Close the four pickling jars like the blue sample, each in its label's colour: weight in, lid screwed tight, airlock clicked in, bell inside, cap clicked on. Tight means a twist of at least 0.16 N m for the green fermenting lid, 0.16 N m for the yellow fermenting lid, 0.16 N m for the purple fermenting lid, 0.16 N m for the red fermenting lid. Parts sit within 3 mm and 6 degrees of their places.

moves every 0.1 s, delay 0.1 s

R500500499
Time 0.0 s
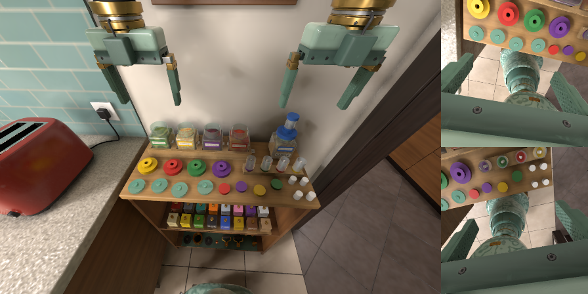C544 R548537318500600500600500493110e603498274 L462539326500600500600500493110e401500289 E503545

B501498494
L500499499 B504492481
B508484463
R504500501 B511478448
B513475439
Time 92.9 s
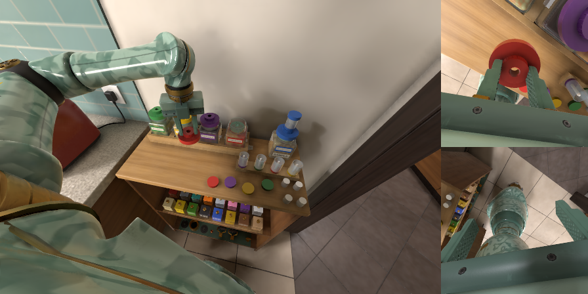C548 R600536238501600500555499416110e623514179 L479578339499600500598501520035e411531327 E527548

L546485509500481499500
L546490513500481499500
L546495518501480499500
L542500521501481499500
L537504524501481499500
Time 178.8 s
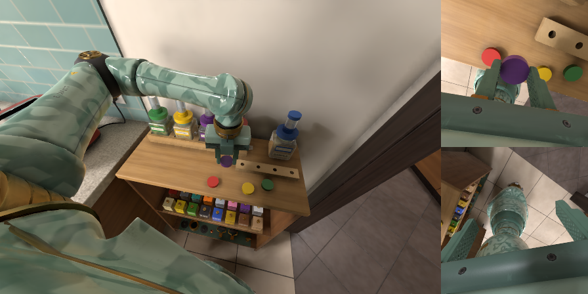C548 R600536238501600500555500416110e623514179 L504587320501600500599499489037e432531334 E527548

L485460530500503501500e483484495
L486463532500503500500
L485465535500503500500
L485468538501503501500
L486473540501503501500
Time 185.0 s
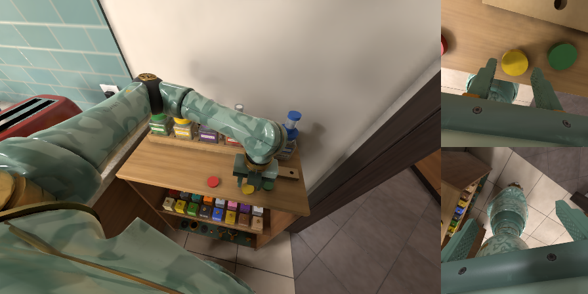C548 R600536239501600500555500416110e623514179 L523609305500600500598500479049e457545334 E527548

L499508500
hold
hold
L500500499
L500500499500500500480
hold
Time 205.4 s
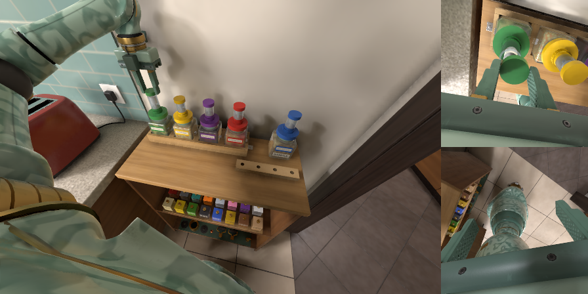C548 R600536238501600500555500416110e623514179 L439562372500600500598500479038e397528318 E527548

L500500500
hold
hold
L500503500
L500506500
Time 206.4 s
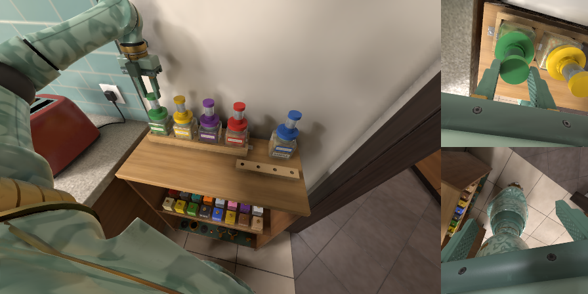C548 R600536238501600500555500416110e623514179 L439567373500600501598500479038e396530317 E527548

L499515500
L499516500
hold
hold
L500507500
L500500500
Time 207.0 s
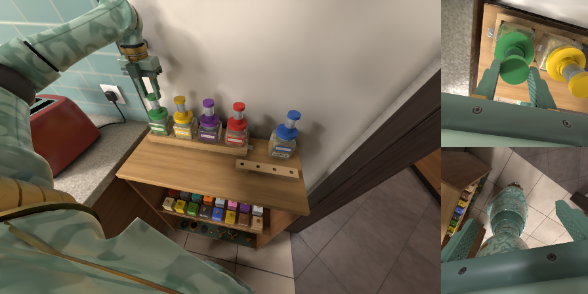C547 R600536238500600500555500416110e623514180 L439567373500600502598500479038e395531318 E527548

L500498500
hold
hold
hold
L500498500500500500514
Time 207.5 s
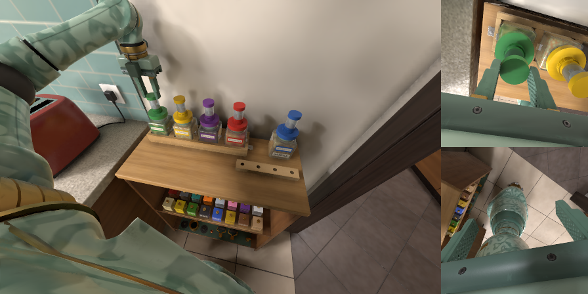C548 R600536238501600500555499416110e623514179 L439567372500600501598500479038e396530317 E527548

hold
hold
hold
L499498500
L500492499
L500485498
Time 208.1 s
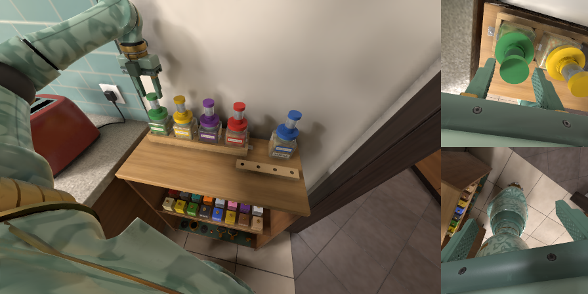C548 R600536238501600500555499416110e623514179 L439566373500600501598500479052e396530317 E527548

L501479493
L502478485
L504483472
L505491462
L506497457
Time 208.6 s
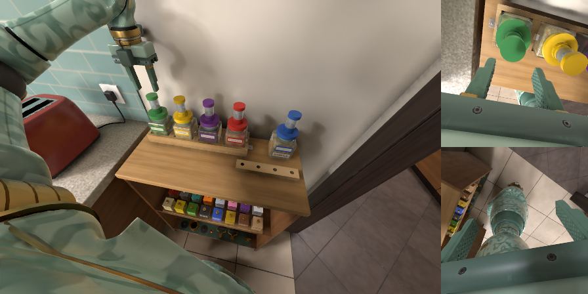C548 R600536238501600500555499416110e623514179 L441556364500600501598500479052e392527314 E527548

L506501456
L506504458
L506505462
L505505468
L503505475
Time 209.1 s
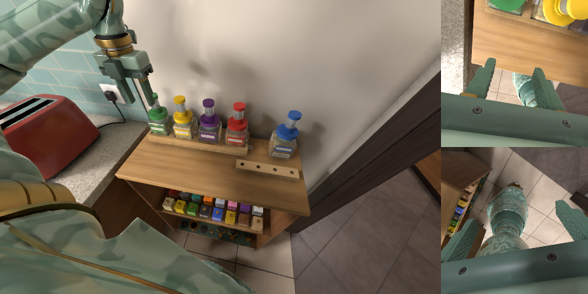C548 R600536238501600500555499416110e623514179 L443558343500600502598500479052e385529307 E527548

L502503486
hold
hold
hold
hold
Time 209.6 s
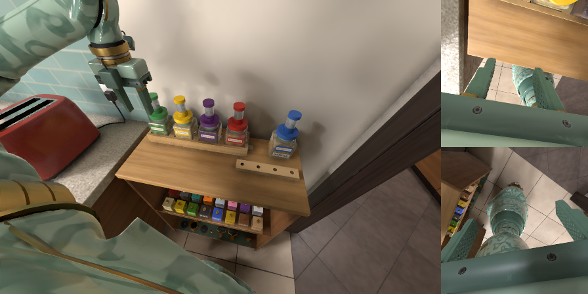C548 R600536238501600500555499416110e623514179 L444559338500600501598500479052e384530306 E527548

hold
hold
hold
hold
hold
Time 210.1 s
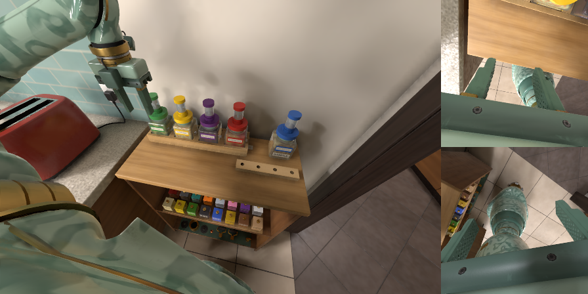C548 R600536238501600500555499416110e623514179 L444559338500600501598500479052e384530306 E527548

hold
hold
hold
hold
hold
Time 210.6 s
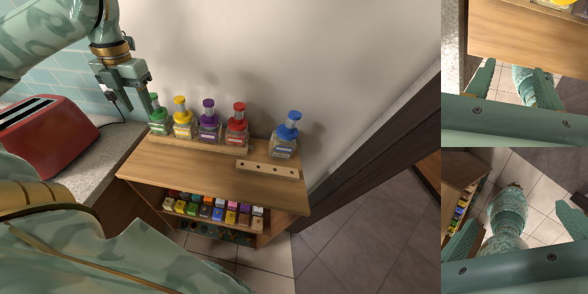C548 R600536238501600500555499416110e623514179 L444559338500600501598500479052e385530306 E527548

done
